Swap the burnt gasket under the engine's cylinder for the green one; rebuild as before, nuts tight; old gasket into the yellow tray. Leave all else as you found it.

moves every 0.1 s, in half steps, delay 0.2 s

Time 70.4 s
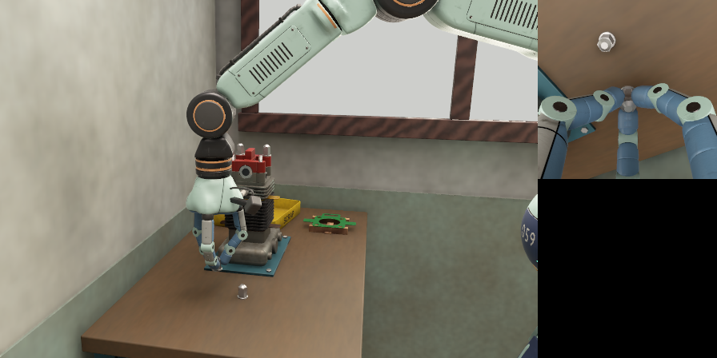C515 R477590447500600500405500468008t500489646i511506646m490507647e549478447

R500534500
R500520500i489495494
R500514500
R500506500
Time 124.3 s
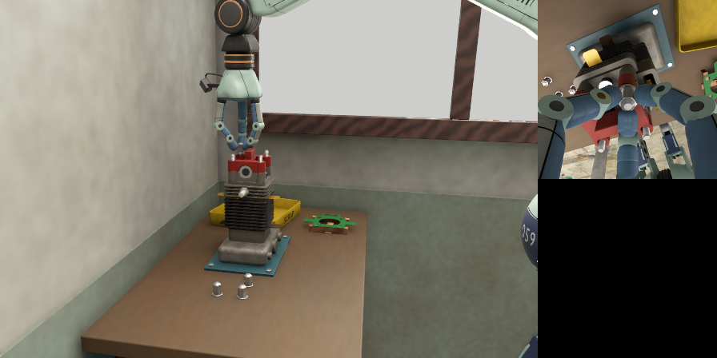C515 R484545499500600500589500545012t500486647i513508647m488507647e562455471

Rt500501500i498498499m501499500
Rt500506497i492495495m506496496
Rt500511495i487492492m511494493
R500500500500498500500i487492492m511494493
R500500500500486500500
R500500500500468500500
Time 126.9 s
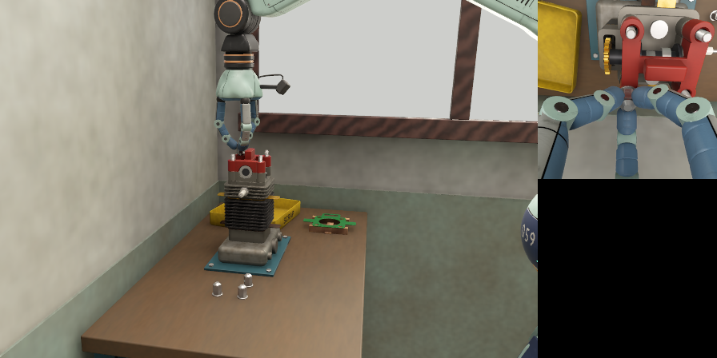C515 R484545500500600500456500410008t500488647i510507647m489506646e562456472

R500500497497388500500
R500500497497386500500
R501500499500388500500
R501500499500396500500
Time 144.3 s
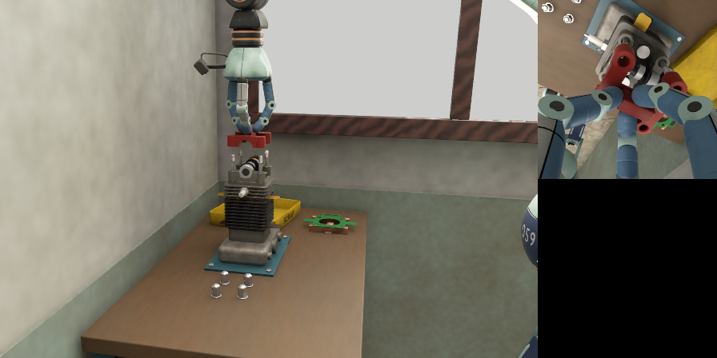C515 R489533489500600500519500598011t500487646i512506646m487507646e568444465

hold
hold
R506500486
R514500471m513495493
R521498457
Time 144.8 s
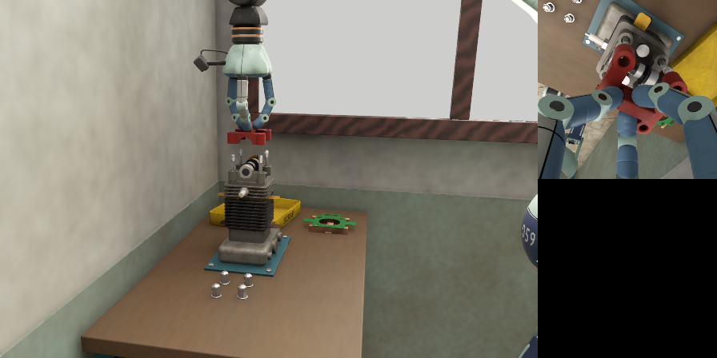C515 R489533489500600500519500598011t500487646i512506646m487507646e569443465

R527500449
R530498441
R535498434501500499500
R538502426
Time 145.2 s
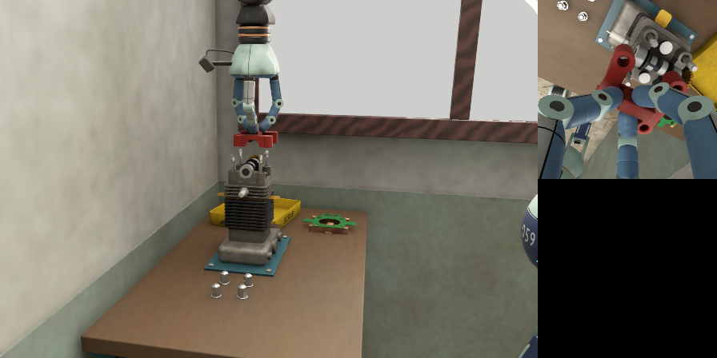C515 R494533479500600500519500598011t500487646i512506646m488508646e573437459

R543508419
R541520420501500499500
R538534426
R533552435500500497500
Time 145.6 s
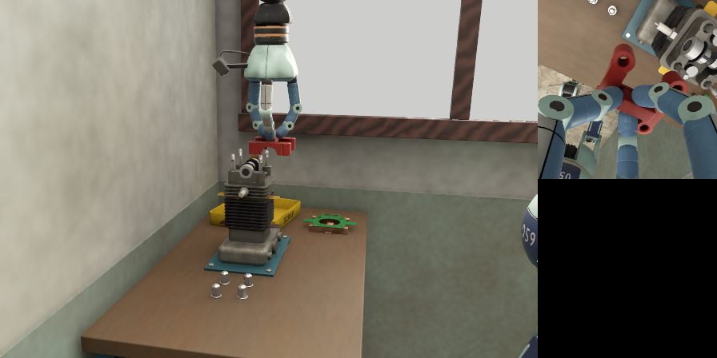C515 R503534462500600502519498598011t500487646i512506646m488508646e579430451

R527566446
R519580461
R511586477500500500500
R508592488501500499500
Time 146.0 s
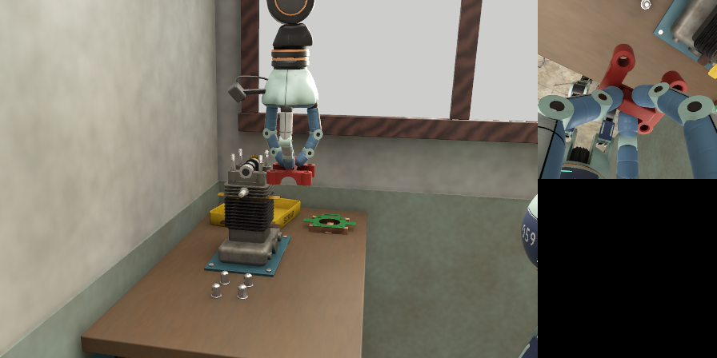C515 R509547449502600502519497598011t500487646i512506646m488508646e577432446

R503592495
R501590499
R500586500
R500578500
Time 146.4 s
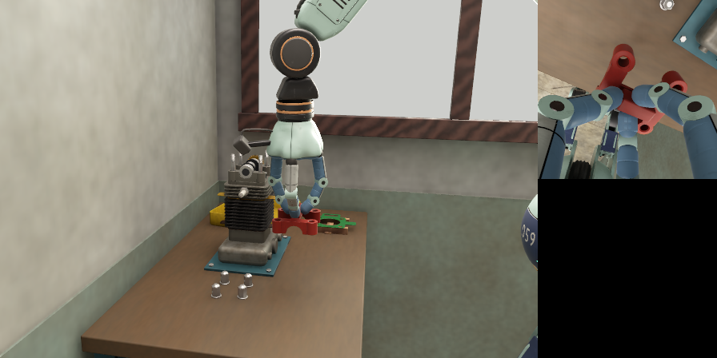C515 R511568446503600503519496598011t500487646i512506646m488508646e567443445

R500570500
R500558500
R501552501
R500540500
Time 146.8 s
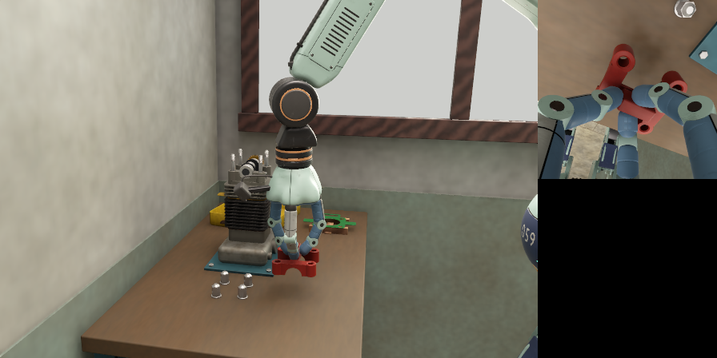C515 R511585446503600503519496598011t500487646i512506646m488508646e560453445

R500528500
R500518500
R500512500
hold
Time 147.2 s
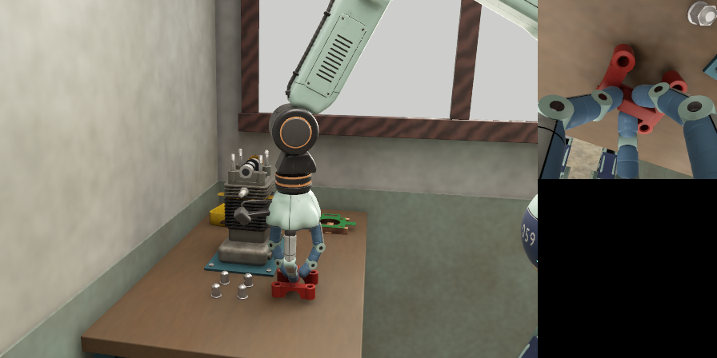C515 R511593446502600503519496598011t500487646i512506646m488508646e557458445

hold
hold
hold
Rt500504498i493497497m506497497
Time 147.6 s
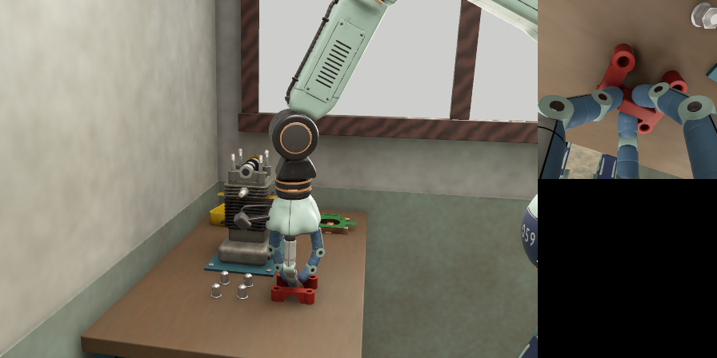C515 R511594446502600503519496598011t500487646i512506646m488508646e556458445

Rt500501500i499500500m501500500
Rt500498500i502501500m498501500
Rt500496500i504502500m497502500
Rt500493500i506504500m495503500
Rt500493501i506504500m495503500
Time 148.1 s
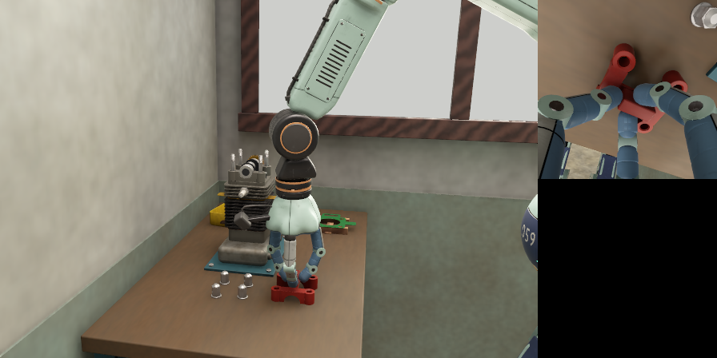C515 R511594446502600503519496598016t500485646i514508647m485509646e556458445

Ri503503500m497502500
Ri501501500
Rt500499500
R500498500
hold
R500496500
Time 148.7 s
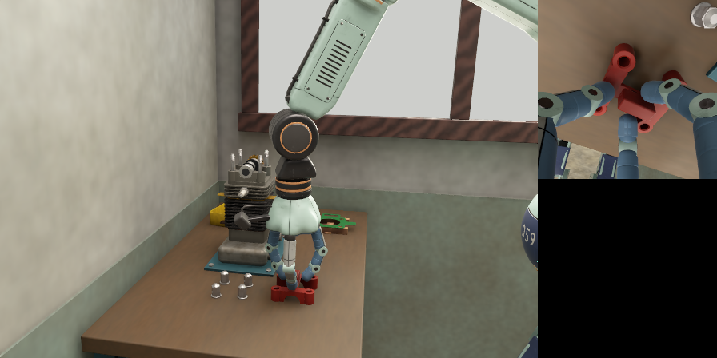C515 R511594446502600503519496598028t500478647i519511647m481511646e557458445

R501490501
R501484501
R500480500
R499474499
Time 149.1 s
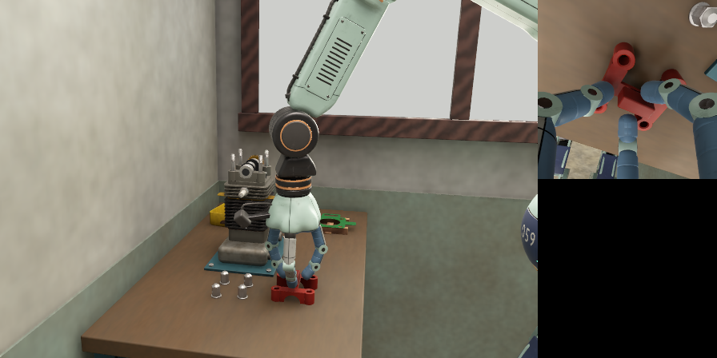C515 R511592446502600503519496598028t500478647i519511647m481511646e557456445

R499476499
hold
hold
hold
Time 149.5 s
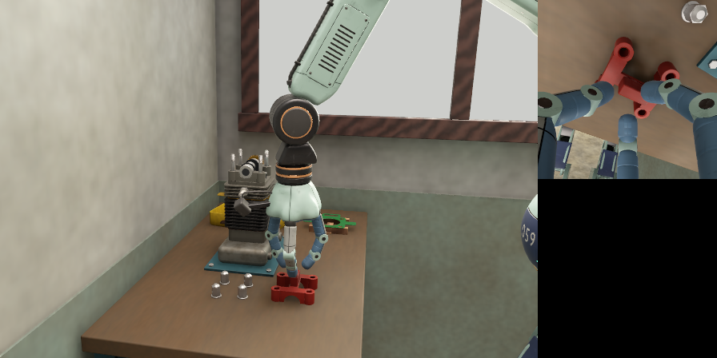C515 R511587446502600503519496598028t500478647i519511647m481511646e559454445

R498478507497500503500t500488500i510506500m490505500
R496456514493500504500t500476500i520512500m479511500
R493446517494498503500t500466500i530517500m470517500
R492442518t500463500i533519500m466519500
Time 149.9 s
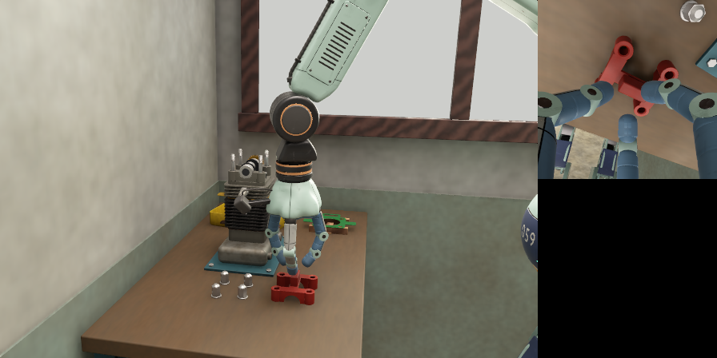C515 R510584447501600502519498598037t500472647i523513647m478513647e561450447

R491440516500496500500
R492440515500492500500i514508499m486508499
R492442518500492500500t500496499
R492440518500492500500
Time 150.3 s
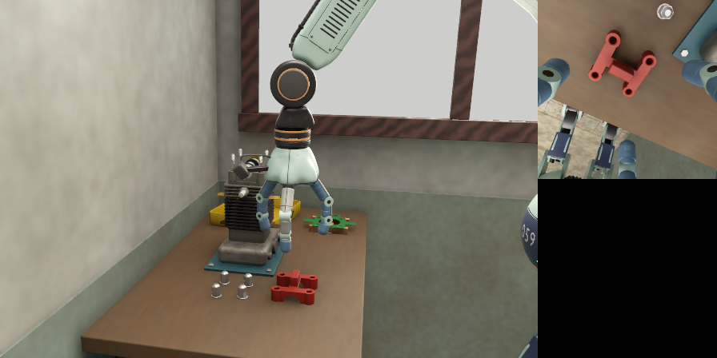C515 R509571451500600500516500599116t500433647i556533648m443533647e567443449

R491440516500492500500
R491440516501494499500
R489444521501494499500
R489444526500492500500
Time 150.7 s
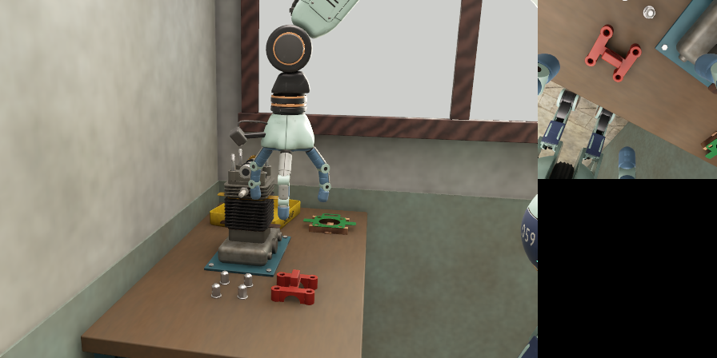C515 R507558455500600500510500599121t500431646i559534647m440534647e572437450

R485448532500492500500
R483450534500492500500
R479456540499494499500
R478464544499494499500
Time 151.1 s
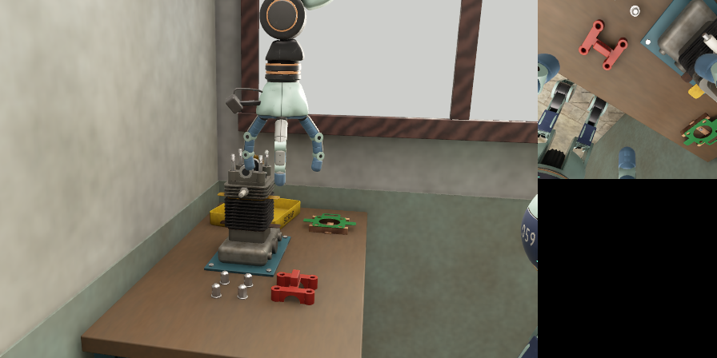C515 R504546461500600500504500600121t500431646i559534647m440534647e576434453

R477474550500492500500
R474482552503492500500
R474490555501492499500
R473496557500492500500
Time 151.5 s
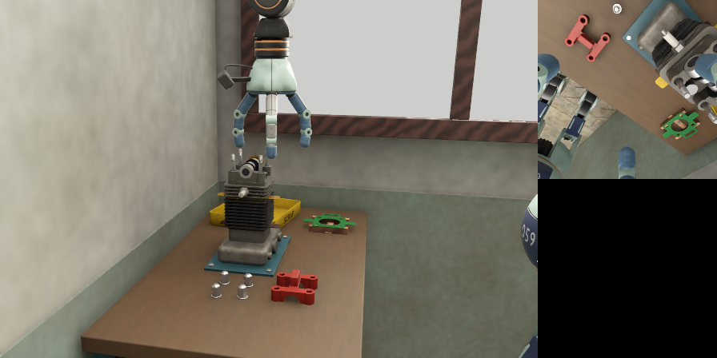C515 R499538471500600499499501600122t500431646i559534647m440534647e574436457

R473500557500494500500
R474500555500494500500
R473506557501492501500
R474516552501492501500
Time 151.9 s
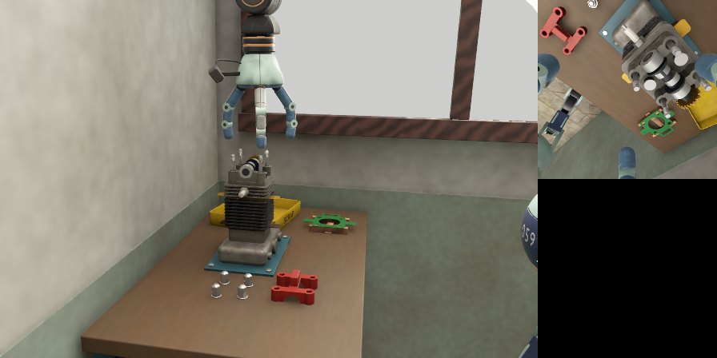C515 R493537483501600500493501600122t500431646i559534647m440534647e570442463

R483534534500492500500
R492550518500494500500
R497550505501494501500
R499540501501494501500
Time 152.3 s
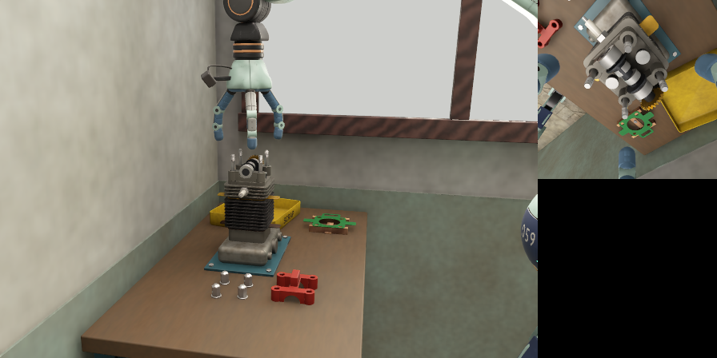C515 R489543493501600500487501599122t500431646i559534647m440534647e565449468

R500522500
hold
hold
hold
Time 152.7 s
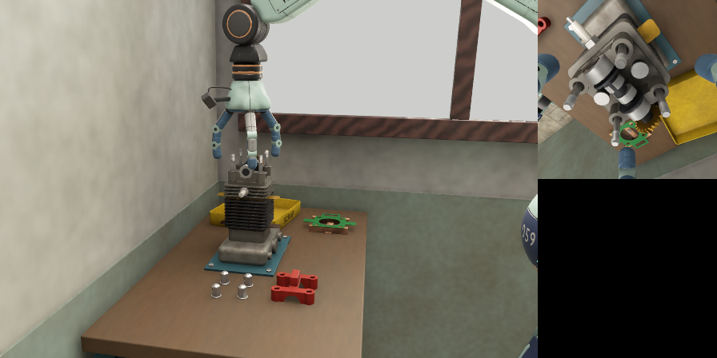C515 R488550493500600500484500599122t500431646i559534647m440534647e564451468

R501520499
R501542499
R500556500
R501560501
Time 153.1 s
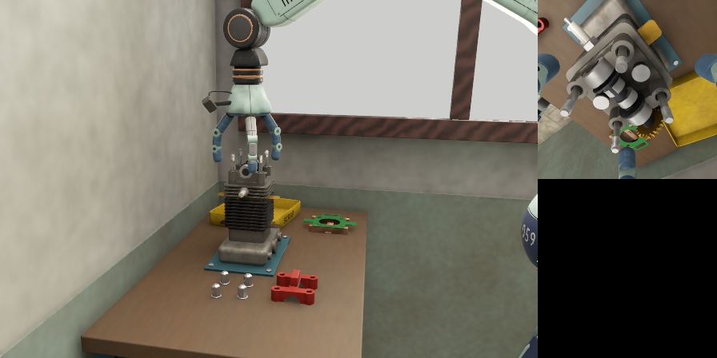C515 R489554493500600500484500599122t500431646i559534647m440534647e563453469

R501552501
R500536500
R501520499
hold
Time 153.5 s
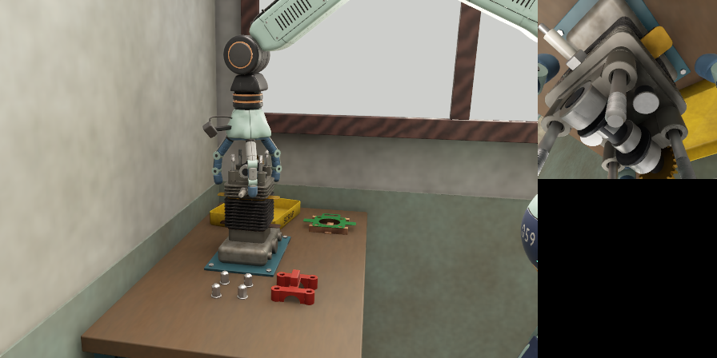C515 R489565493500600500484500599122t500431646i559534647m440534647e560458470

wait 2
Rt500506500i497498500m505498500
hold
Ri497498500m505498500
Rt500502500i496498500m504497500
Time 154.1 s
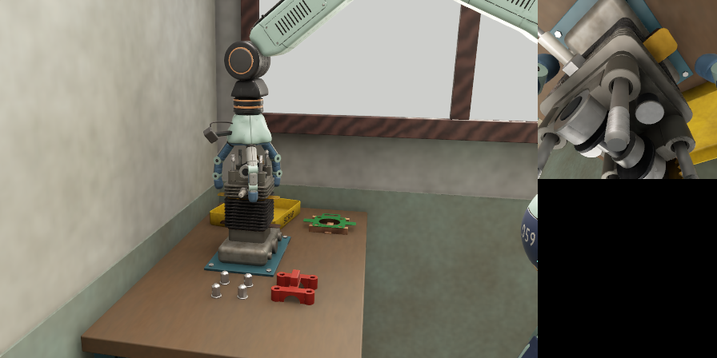C515 R489566493500600500484500599117t500434646i558534647m442533647e560459470

Ri496498500m504497500
Rt500501500i496498500m504497500
Rt500503500i496498500m505497500
Rt500503500i496498500m505497500
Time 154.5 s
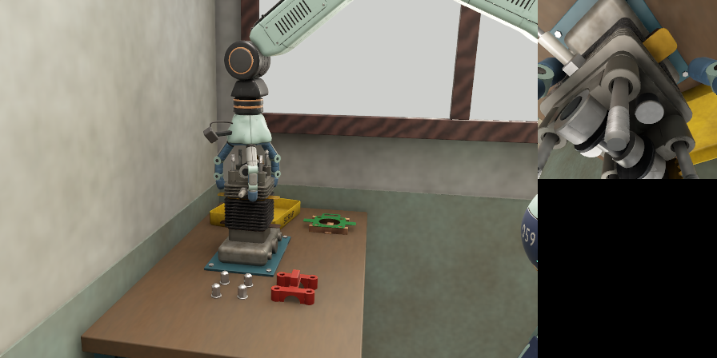C515 R489566493500600500484500599107t500437646i554531647m448530646e560459470

Rt500504500i496498500m505497500
Rt500504500i496497500m505497500
Rt500504500i496497500m505497500
Rt500505500i496497500m505498500
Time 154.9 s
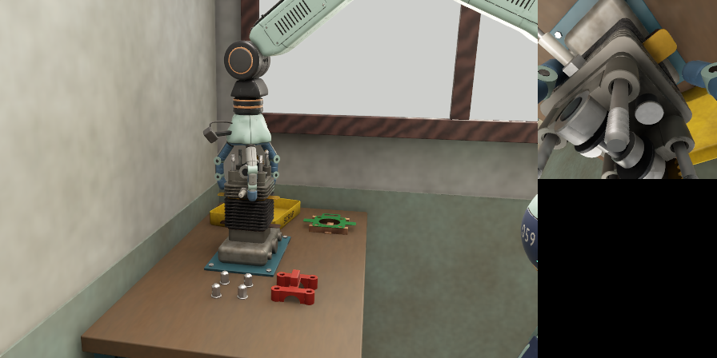C515 R489566493500600500485500599098t500440646i549529647m453527646e560459470

Rt500501500i496498500m505498500
Ri496498500m505498500
Ri496498500m504497500
Ri496498500m504497500
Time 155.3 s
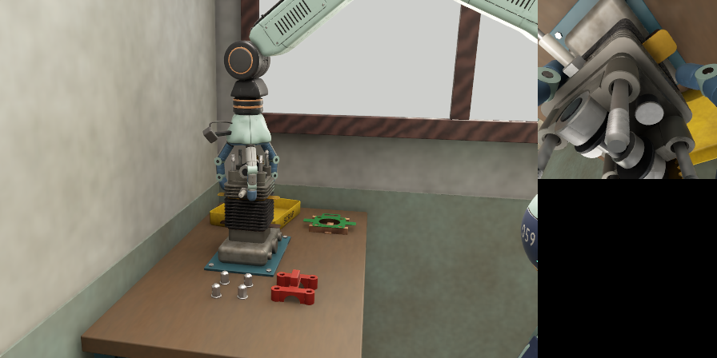C515 R489566493500600500485500599092t500440646i545526647m457525646e560459470

Ri496498500m504497500
Ri496498500m505498500
Ri496498500
Ri496497500
Ri496497500m501500500
Ri496498500
R500502500i495498500
Rm501500500
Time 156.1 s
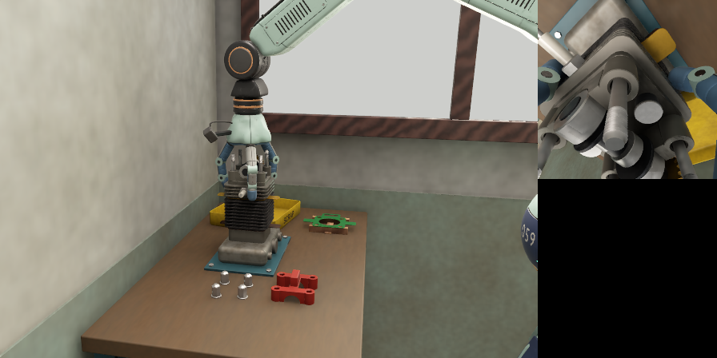C515 R489566493500600500485500599089t500440646i540523647m457525647e560458470

Rm501500500
hold
Ri495498499m501500500
hold
Rm501500500
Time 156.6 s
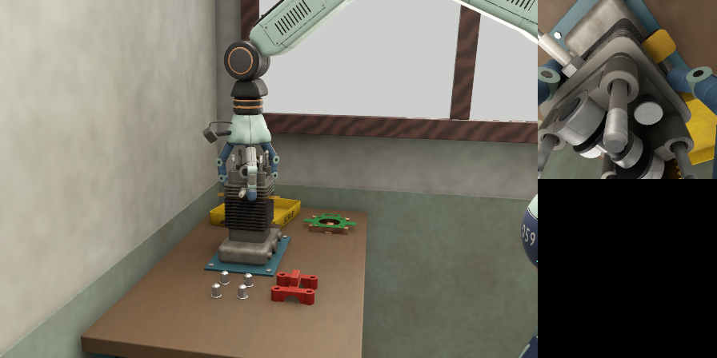C515 R489566493500600500485500599089t500440646i540522647m455525646e560459470

Rm501500500
Rt500511501i491495499m509495500
Rt500525498i475486493m526486495
Rt500538494i462478483m540478486
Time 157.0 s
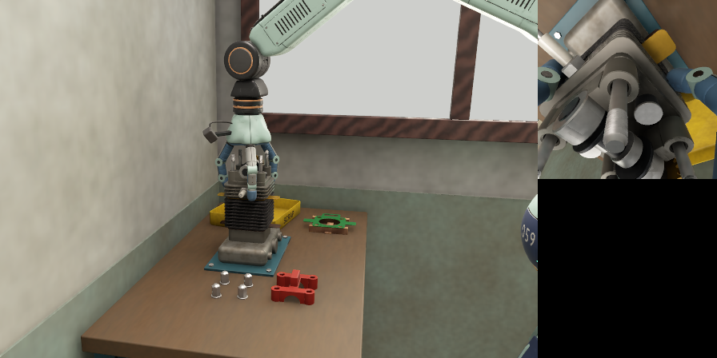C515 R489566493500600500485500599089t500440646i539522646m455525646e560459470

R501502501499500499500t500538492i459477480m539478484
Rt500538491i459480481
Rt500539491i458480480m540478482
R503500500t500539490
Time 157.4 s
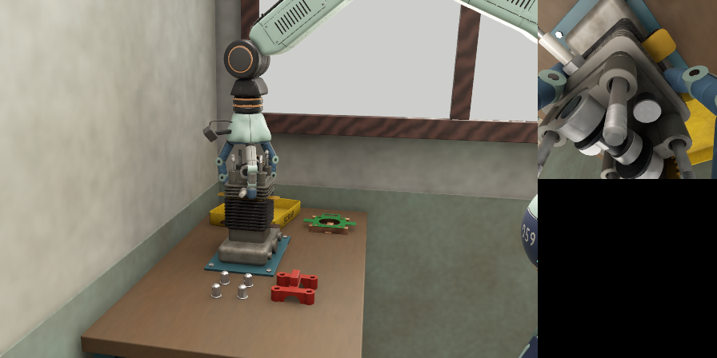C515 R488565493500600499484501599077t500446647i537517645m461522646e559459470

R501484499i457481479
R501468499m541476481
R503468500
hold
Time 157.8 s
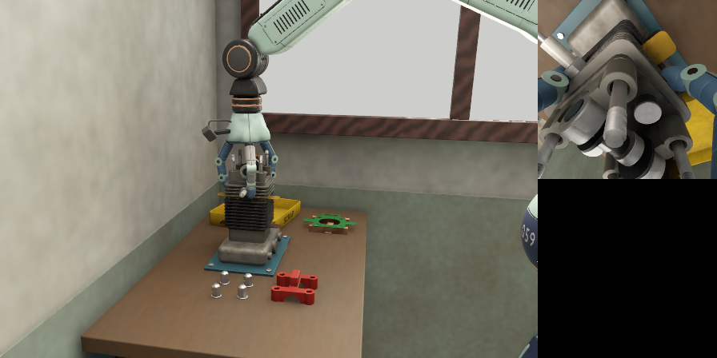C515 R488564493501600499485501599077t500448646i537516645m460524646e560457469

hold
hold
R500486500
R500478500
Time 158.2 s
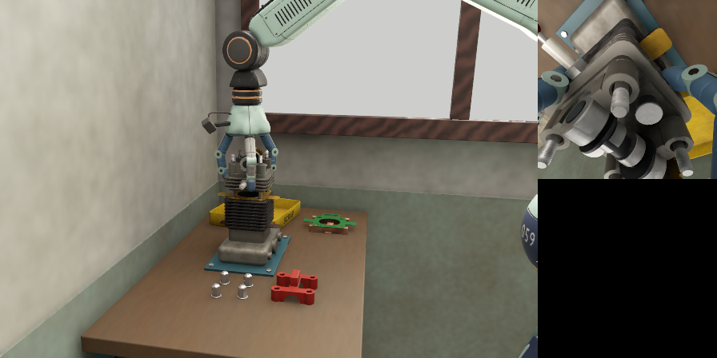C515 R488561493500600500485500599079t500448646i538517646m459525647e561456469

R500472500
R500470500
R500466500t500537491i456477478
R501464501
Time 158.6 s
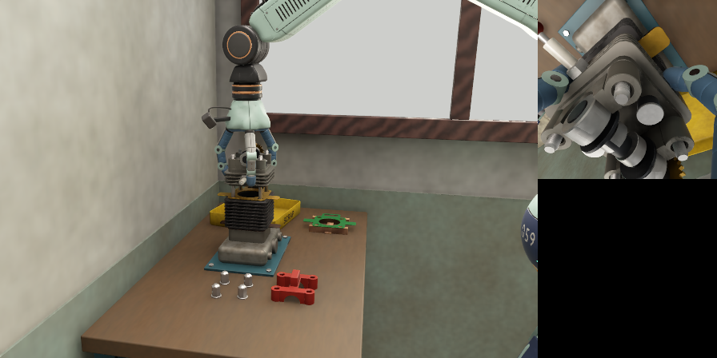C515 R488557492500600500485500599080t500448646i538519646m457525647e562454469

R501454501
R499452501
R500456503
R501460501i455477477m546474480
